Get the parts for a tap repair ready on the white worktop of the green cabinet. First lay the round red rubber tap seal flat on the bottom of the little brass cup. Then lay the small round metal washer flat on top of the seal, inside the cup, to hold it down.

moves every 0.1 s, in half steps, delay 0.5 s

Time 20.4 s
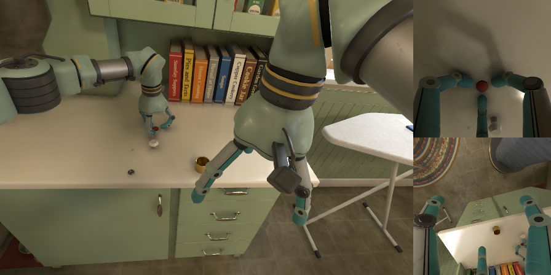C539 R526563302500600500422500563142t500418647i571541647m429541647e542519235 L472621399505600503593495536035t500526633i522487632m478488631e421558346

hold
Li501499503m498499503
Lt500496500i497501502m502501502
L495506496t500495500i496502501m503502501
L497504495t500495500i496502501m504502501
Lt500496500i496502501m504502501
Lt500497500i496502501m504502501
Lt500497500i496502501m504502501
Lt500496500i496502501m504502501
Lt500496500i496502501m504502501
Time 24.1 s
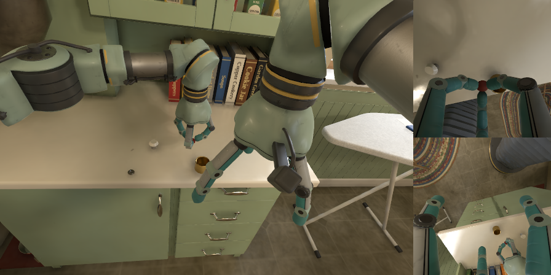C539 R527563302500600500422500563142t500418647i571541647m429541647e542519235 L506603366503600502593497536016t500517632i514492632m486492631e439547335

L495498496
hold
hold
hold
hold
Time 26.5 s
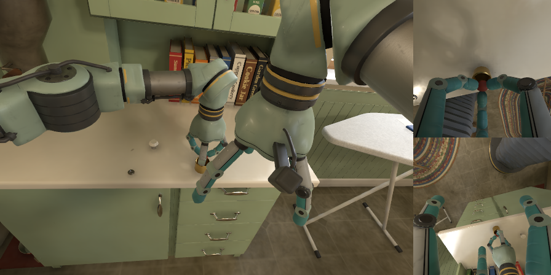C539 R527563302500600500422500563142t500418647i571541647m429541647e542519235 L514609359501600501593498536016t500517632i514492632m486492631e449551327

hold
Lt500498499i497503498m504502498
hold
hold
Lt500499499i498501499m502501499
Lt500500499i500499500m499500500
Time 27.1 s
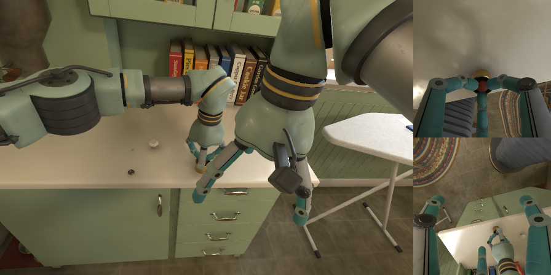C539 R527563302500600500422500563142t500418647i571541647m429541647e542519235 L514612359502600501593498536016t500517632i514492632m486492631e449552327

Lt500501500i501499500m498499500
Lt500503500i503498500m497498500
Lt500505500i504497500m496497500
Li504498501m496498501
hold
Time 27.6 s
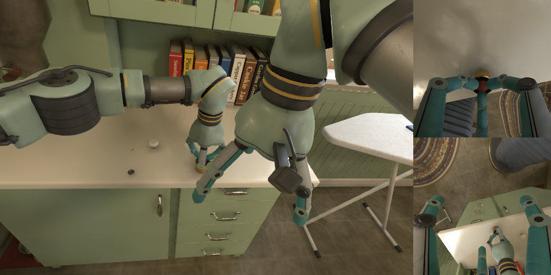C539 R527563302500600500422500563142t500418647i571541647m429541647e542519235 L514612359502600501593498536016t500517632i514492632m487492631e449552327

Lt500500501m498499501
hold
hold
L492486496t500503500i503498500m498499500
L487472494500502500500
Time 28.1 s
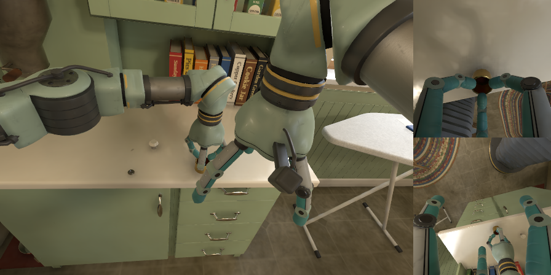C539 R527563302500600500422500563142t500418647i571541647m429541647e542519235 L514612359502600501593498536027t500522632i518490632m482490632e449552327

L468458492500506500500m498499500
L446454488500510500500
L422462484498512501500e411484564
L403478481498516501500
L390494479498518501500
L384500477498520501500
L381502476498520501500
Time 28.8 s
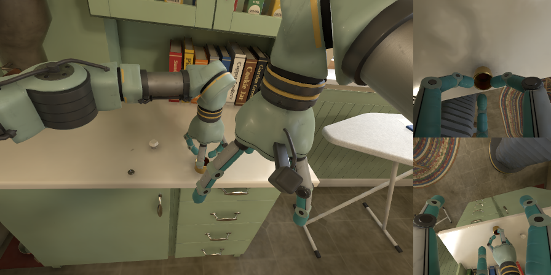C539 R527563302500600500422500563142t500418647i571541647m429541647e542519235 L513609358501600501594498534033t500525633i521488633m479488633e446550330

L384506477499522503500
L392512478499522503500
L407516480498520504500
L427516484497516502500
L449512488498512501500
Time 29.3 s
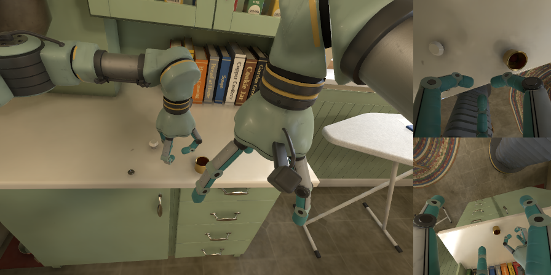C539 R527563302500600500422500563142t500418647i571541647m429541647e542519235 L494604355501600501597498524034t500525633i522488633m479488633e420547346

L471506493498510501500
L487500494
hold
hold
hold
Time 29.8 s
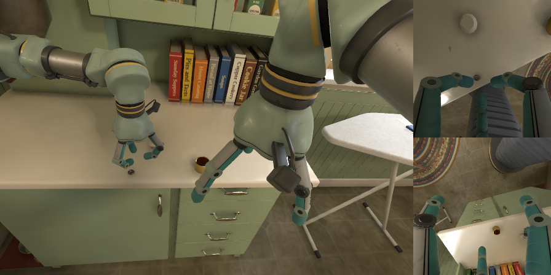C539 R526563302500600500422500563142t500418647i571541647m429541647e542519235 L469607350500600501600500507034t500525633i522488633m479488633e397548352

L499498498
hold
hold
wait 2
L503496498
L504496499
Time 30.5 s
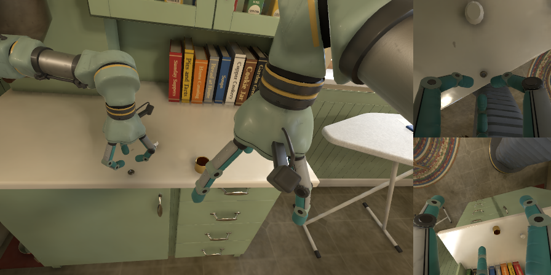C539 R526563302500600500422500563142t500418647i571541647m429541647e542519235 L464608349500600500600500502034t500525633i522488633m479488633e393549352

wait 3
L501506497
L499516496
L501528494
L501536494502500499500
L502538496
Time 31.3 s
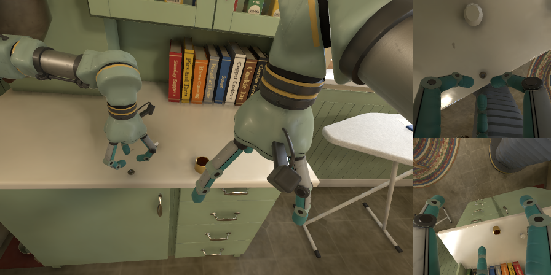C539 R527563302500600500422500563142t500418647i571541647m429541647e542519235 L465608349500600500600500502034t500525633i522488633m479488633e394549352

L499536496
L499528498
L498522497
L499514498
L499508498
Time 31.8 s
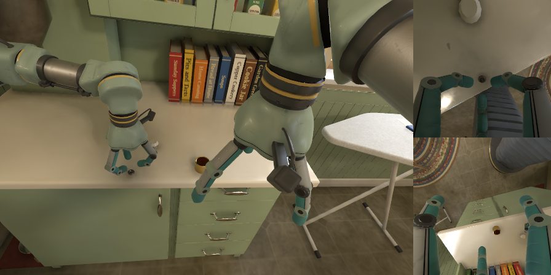C539 R527563302500600500422500563142t500418647i571541647m429541647e542519235 L465614349500600500600500502034t500525633i522488633m479488633e394552352

L499502498
hold
hold
hold
hold
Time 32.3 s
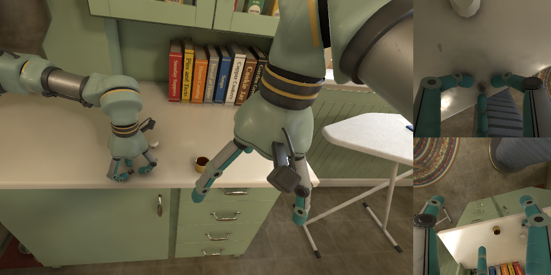C539 R526563302500600500422500563142t500418647i571541647m429541647e542519235 L465620349500600500600500502034t500525633i522488633m479488633e394556352

Lt500494500i496502500m504502500
L501500497
Lt500495500i496502500m504502500
Lt500497500i496503500m504503500
Lt500497500i496502500m504502500
L499500498t500497500i496502500m504502500
Lt500497500i496502500m504502500
Lt500496500i496502500m504502500
L498502497t500501500i500501500m500501500
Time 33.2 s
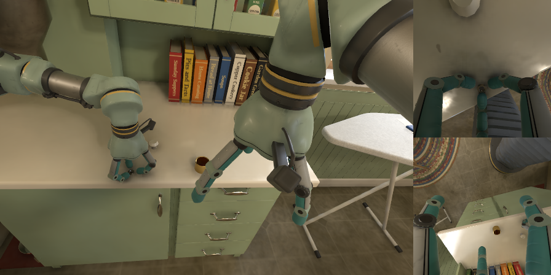C539 R526563302500600500422500563142t500418647i571541647m429541647e542519235 L465621349500600500600500502024t500519633i518489632m482490632e395556352

Lt500500499i498502498m502501498
L499500498t500498498i496502497m504502497
L499500498
hold
hold
L499490498i496502498
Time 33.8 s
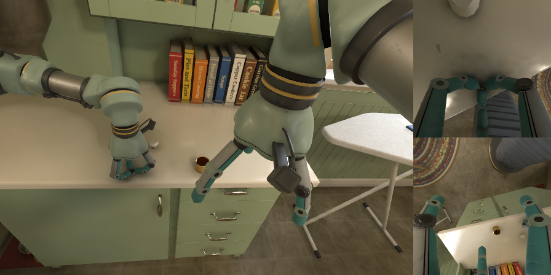C539 R526563302500600500422500563142t500418647i571541647m429541647e542519235 L465621349500600500600500502014t500515633i513492633m487493633e395556352

L499478498
L499458498
L502442496
L517426501
L538420503
L573438512
L600464517
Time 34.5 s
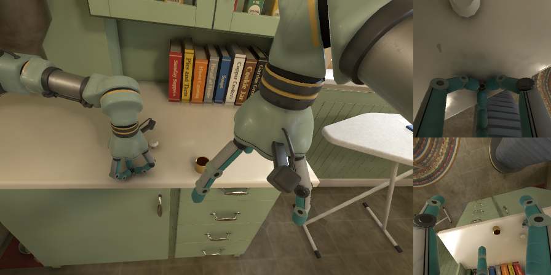C539 R527563302500600500422500563142t500418647i571541647m429541647e542519235 L465620349500600500600500502013t500515632i513493632m488493632e394556352

L619486519502500499500
L623492522
L621494520
L617492521
L603494518
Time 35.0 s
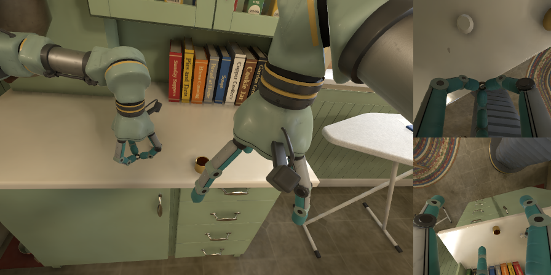C539 R526563302500600500422500563142t500418647i571541647m429541647e542519235 L472605350500600500600500502013t500515632i513493632m488493632e401546351

L585496516
L560498511
L539498508
L517498503
hold
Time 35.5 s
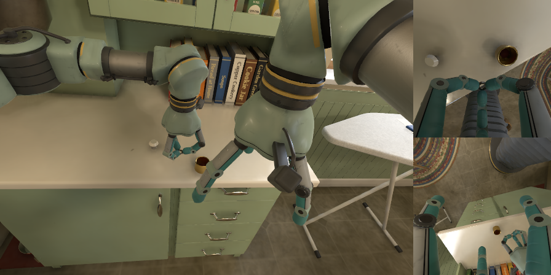C539 R527563302500600500422500563142t500418647i571541647m429541647e542519235 L500603355500600500600500502013t500515632i513493632m488493632e430544341

hold
L493498497502500499500
hold
hold
hold
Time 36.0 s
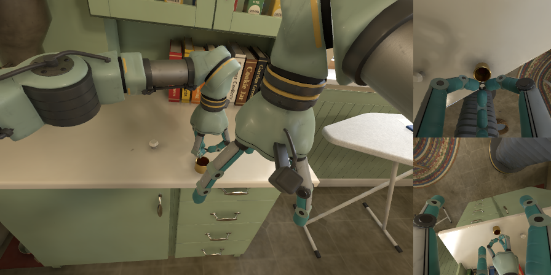C539 R527563302500600500422500563142t500418647i571541647m429541647e542519235 L514602358501600501600499502013t500515632i513493632m488493632e451546325

Li497503498m503503499
hold
hold
hold
L491508497
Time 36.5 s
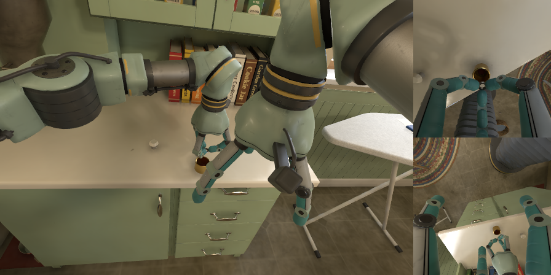C539 R527563302500600500422500563142t500418647i571541647m429541647e542519235 L515602358501600501600499502013t500515632i513493632m488493632e451546324

L491518497i498502499m502502498
L492532498t500498499m501501498
L492536498501500497500i499501499
L493536497t500499499m501501499
L493528497
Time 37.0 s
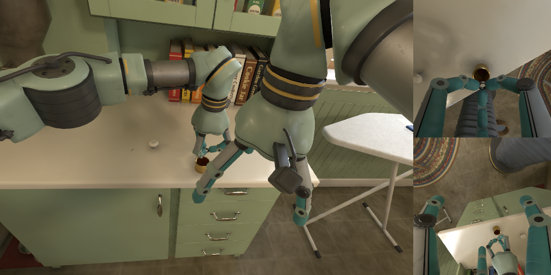C539 R527563302500600500422500563142t500418647i571541647m429541647e542519235 L515602359501600501600499502013t500515632i512493632m488494633e451546324

L496518498i500501500
L495512496
hold
hold
Lm500501500
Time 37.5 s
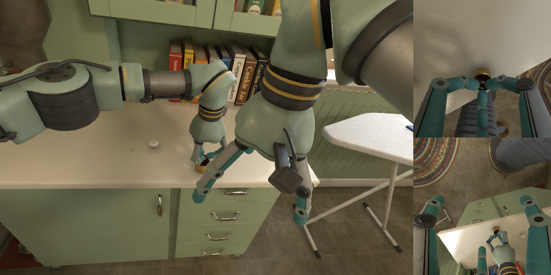C539 R527563302500600500422500563142t500418647i571541647m429541647e542519235 L514610359502600502600498502013t500515632i513493632m488494632e449550327

hold
hold
Li499500500m501500500
Lt500499500
Li499500499
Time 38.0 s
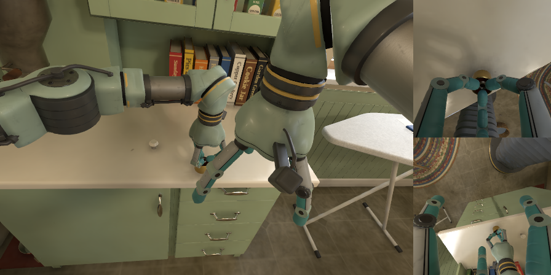C539 R527563302500600500422500563142t500418647i571541647m429541647e542519235 L514612359502600502600498502013t500515632i513494632m488494632e449552327

Li498500499m502500499
hold
hold
hold
hold
